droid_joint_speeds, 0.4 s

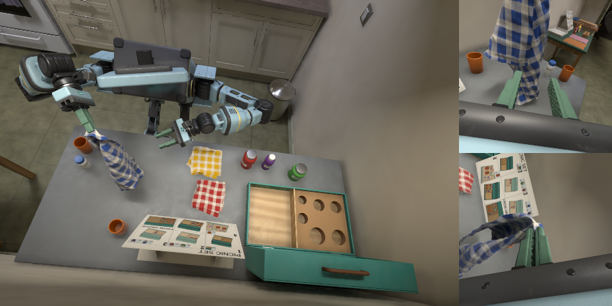R joints 156 28 -59 88 -98 77 -37, 573 -57 467, 73 54 -43, 53 -4 85, 3. L joints 148 69 -90 134 -80 21 10, 474 103 245, 44 -87 -21, -89 -45 1, 41. Torso joints 227. Base. Camera 911 316 1111, -44 9 -90, -7 99 13

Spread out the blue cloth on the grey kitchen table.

[0.03, 0.00, -0.06, 0.02, -0.11, 0.03, 0.12, 0.95, 0.06, -0.08, -0.07, 0.00, -0.36, 0.00, 0.37, 0.65, 0.000, 0.000, 0.000, 0.000]
